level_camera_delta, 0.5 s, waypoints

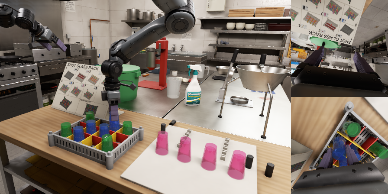R -132 352 807, 1 100 0, 30 0 -95, 42. L -475 91 1095, 30 64 71, -92 0 38, 94. Base. Camera 1307, 1 31 95, 100 -3 0

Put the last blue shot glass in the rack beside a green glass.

R501533500501500500516 L500500500 B500500500
